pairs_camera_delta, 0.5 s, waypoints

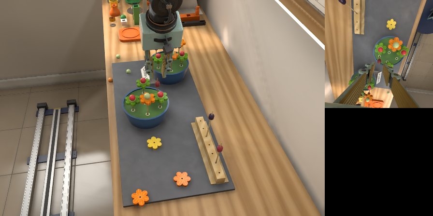R -17 -132 1035, -6 49 87, -99 11 -13, 34. Camera 1648, 1 -70 -71

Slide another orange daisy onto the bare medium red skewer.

position x=+5 y=-12 z=-39 rotation rx=-0.7 ry=-0.5 rz=-0.9
